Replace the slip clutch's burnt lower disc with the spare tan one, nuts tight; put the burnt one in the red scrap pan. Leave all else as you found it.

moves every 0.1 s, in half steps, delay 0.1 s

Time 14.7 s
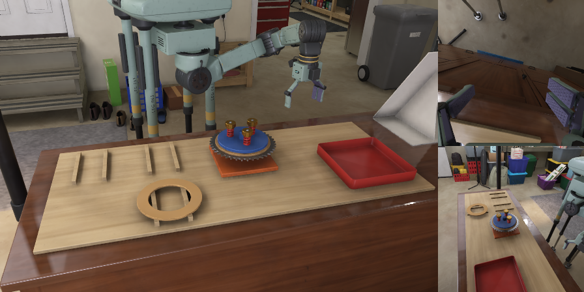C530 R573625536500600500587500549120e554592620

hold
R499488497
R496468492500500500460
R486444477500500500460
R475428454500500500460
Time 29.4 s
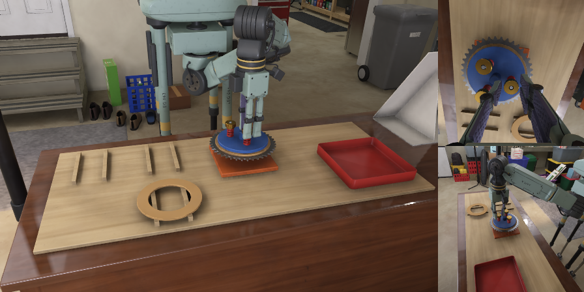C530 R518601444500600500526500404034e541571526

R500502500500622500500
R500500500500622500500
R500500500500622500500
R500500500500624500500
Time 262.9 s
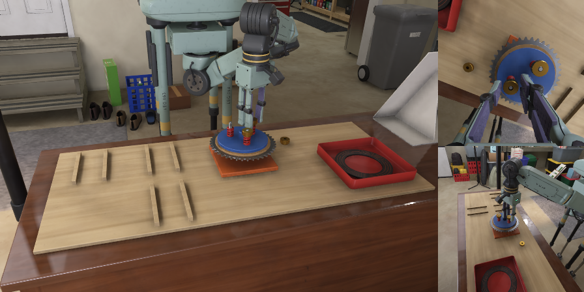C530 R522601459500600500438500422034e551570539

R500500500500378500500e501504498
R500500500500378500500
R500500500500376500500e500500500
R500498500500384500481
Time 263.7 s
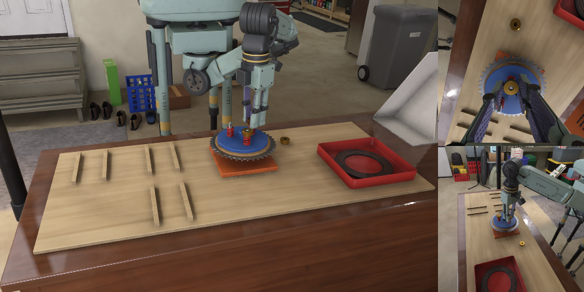C530 R522602458500600500561500421025e550569539

hold
hold
hold
hold
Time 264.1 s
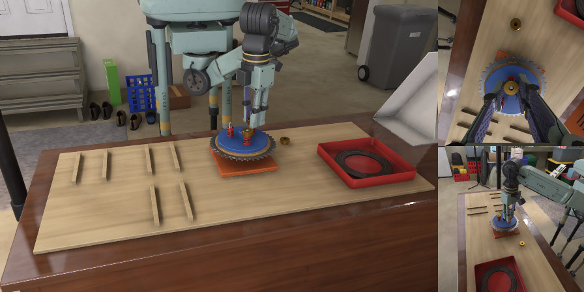C530 R522602458500600500561500421025e550569539

hold
R500500500500548500500
R500500500500598500500
R500500500500620500500
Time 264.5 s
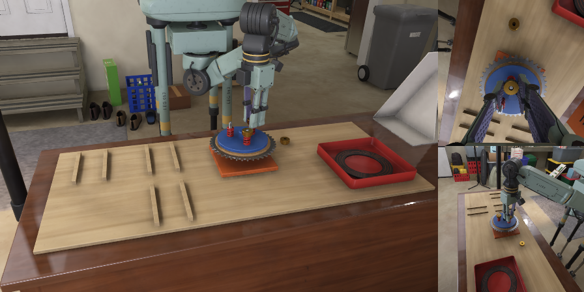C530 R522602458500600500550500414024e550570539

R500500500500622500500
R500500500500622500500
R500500500500622500500
R500500500500622500500e502514492
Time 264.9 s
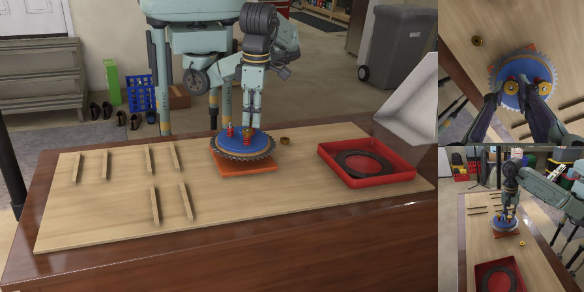C530 R522602459500600500455500410024e553578535

R500500500500624500500
R500500500500624500500e500500500
R500500500500624500500e500500500
R500500500500624500500e500498500
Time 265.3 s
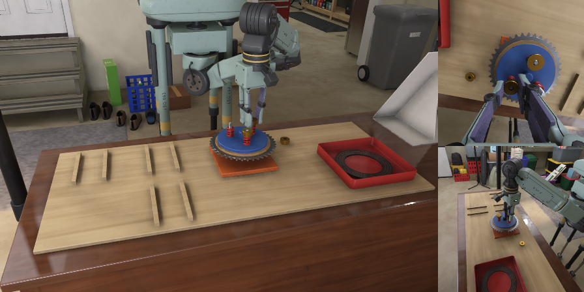C530 R522602459500600500405500467024e553579534

R500500500500624500500e500500500
R498500499500622500500
R498500499500624500500e499498502
R498500499500624500500
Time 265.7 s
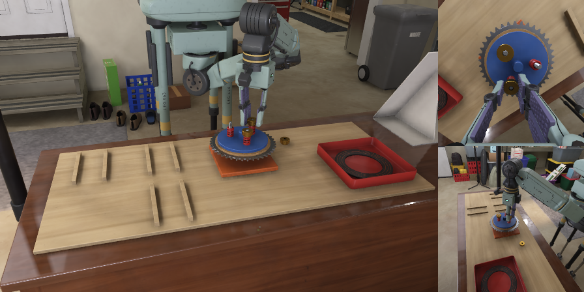C530 R522602458500600500415500553024e553580534

R500500500500624500500e499492504
R500500500500624500500
R499500502500622500500e499494504
R499500502500622500500
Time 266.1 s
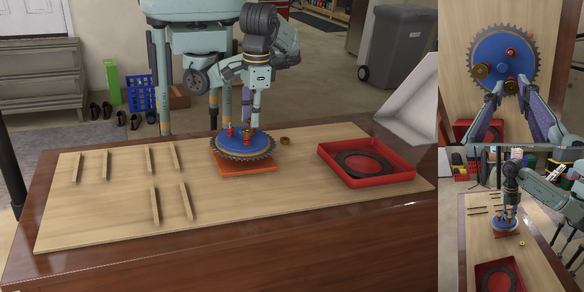C530 R522602458500600500489500599024e553579534

R499500502500622500500e500498500
R499500502500620500500e500498500
R499500502500622500500e500500500
R499500502500622500500e500498500
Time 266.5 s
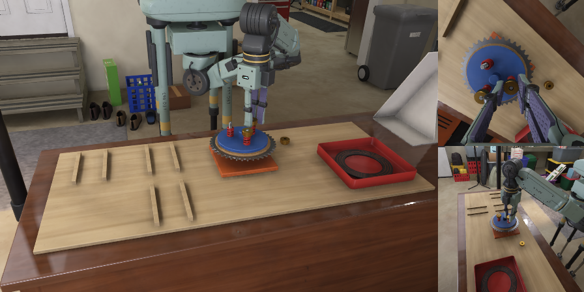C530 R522602458500600500570500571024e553579534

R499500502500614500510
R499500502500572500500
hold
R500500500500504500500
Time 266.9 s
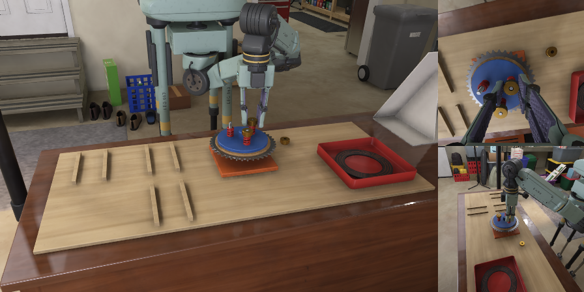C530 R522602459500600500600500504029e553580533

R500500500500492500500
R501500498500450500500
R500500500500406500500
R500500500500382500500e492466518
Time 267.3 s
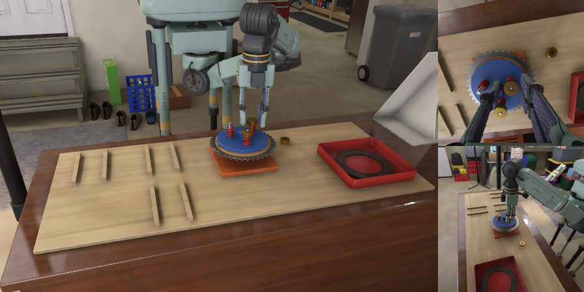C530 R522602458500600500599500516034e553580534

R500500500500378500500
R502500501500378500500
R500500500500378500500
R500500500500376500500e493480510
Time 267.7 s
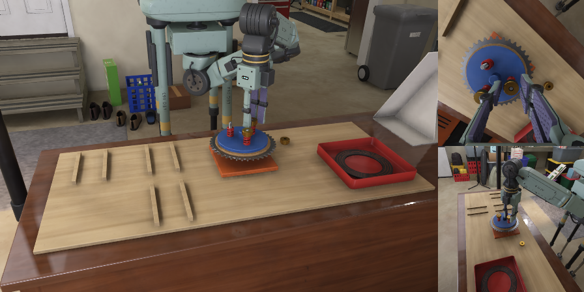C530 R522602459500600500542500591034e551571538

R500498500500376500500e496488507
R500500500500380500500e502502501
R500500500500380500500e502502501
R500500500500378500500e503504499
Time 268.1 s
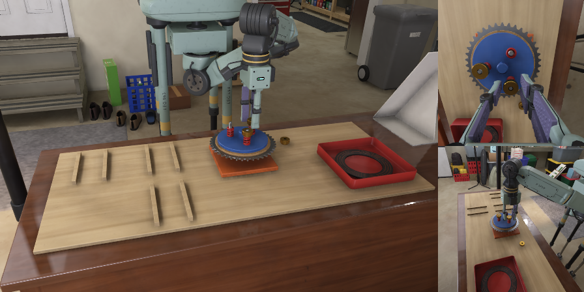C530 R522602459500600500466500594034e550570539

R500498500498376499500e499498502
R500500500498376499500e499500502
R500500500500376500500e500502500
R500500500500378500500e500498500
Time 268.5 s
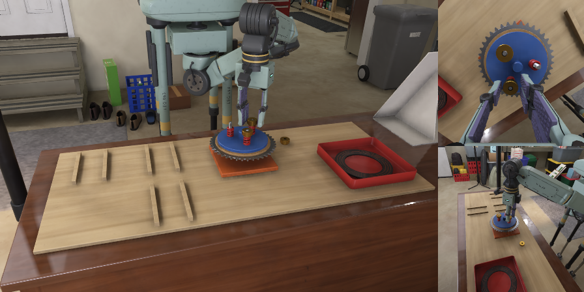C530 R522602459500600500405500533034e550570539

R500500500500380500500e500498500
R500500500500376500500e499496502
R500500500500378500500e501504498
R500500500500378500500e500500500
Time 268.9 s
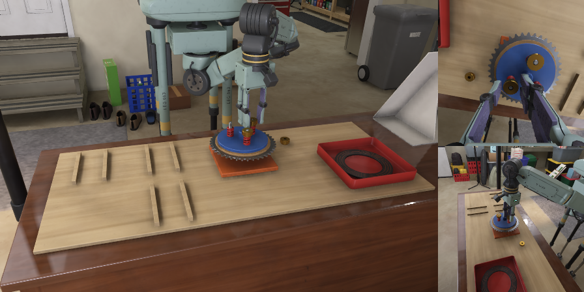C530 R522602459500600500415500447034e550570539

R500500500500380500500e501504498
R500500500500376500500e499496504
R500500500500378500500e500500500
R500500500500376500500
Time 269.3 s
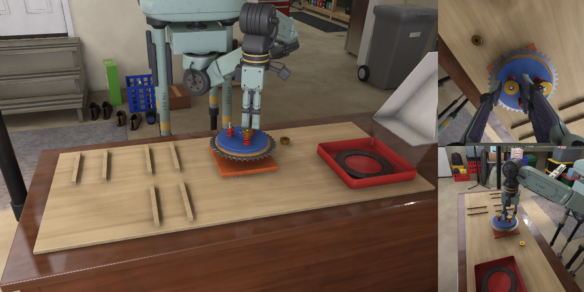C530 R522602459500600500487500401034e550570539

R500500500500386500481e496488507
R500500500500428500500
R500500500500472500500
hold
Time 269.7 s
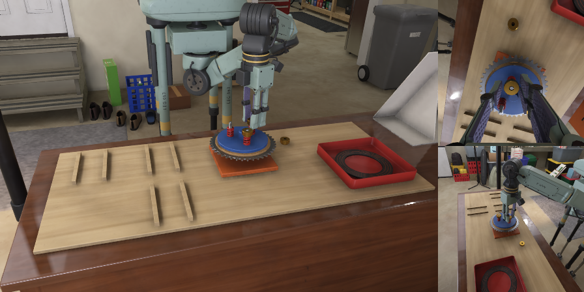C530 R522602459500600500560500420027e550568540

hold
hold
hold
hold
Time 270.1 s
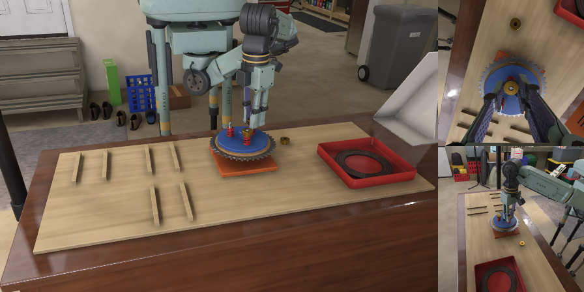C530 R522602458500600500560500420025e550568540

hold
hold
R500500500500550500500
R500500500500598500500
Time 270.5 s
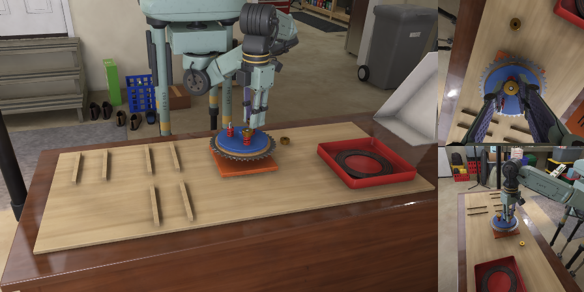C530 R522602458500600500558500418024e550568540

R500500500500620500500
R500500500500624500500e513540479
R500500500500622500500
R500500500499622502500
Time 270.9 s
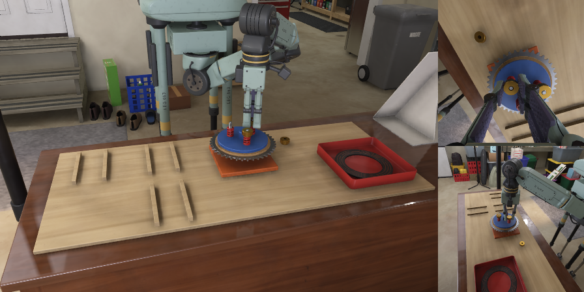C530 R522602459500600500475500403024e552575537

R500500500500622500500e504520489
R500500500500624500500e500506494
R500500500500622500500e498498499
R500500500500624500500e499496502
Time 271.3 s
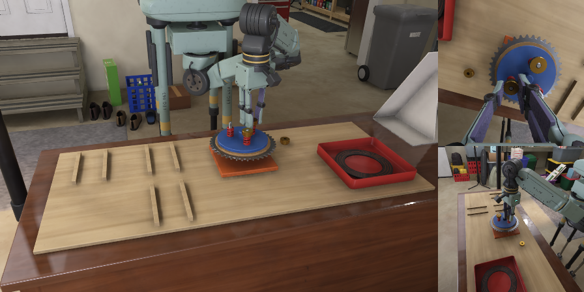C530 R522602459500600500409500459024e553579534

R500500500500622500500
R500500500500622500500e499498497
R498500499500624500500
R498500499500620500500e497494501
